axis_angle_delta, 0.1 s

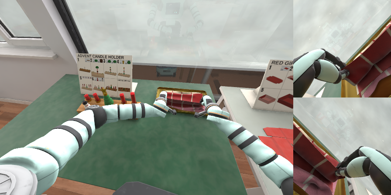R 669 -177 61, 51 3 -86, 86 5 51, 0, tips 12 37 105, 19 40 105, 4 43 106. L 653 59 59, 50 4 -86, -86 -5 -50, 0, tips 17 -39 102, 19 -47 106, 4 -38 101. Base. Head 15 38. Camera 155 22 588, 66 21 -72, 26 -97 -4

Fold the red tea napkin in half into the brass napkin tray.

right position: -0.1 0.0 -0.4; rotation: -0.16 0.99 0.02 0.3; thumb: 0.4 3.0 -1.5; index: -0.3 -1.8 -0.9; middle: 0.0 -1.0 -0.6
left position: -0.1 0.0 -0.3; rotation: -0.22 0.97 0.07 0.3; gripper: 0.0; thumb: -0.1 -1.9 -1.0; index: -0.4 2.0 -1.0; middle: 0.0 0.1 -0.1
base: 0.0 0.0 0.0
head: 0.1 0.0
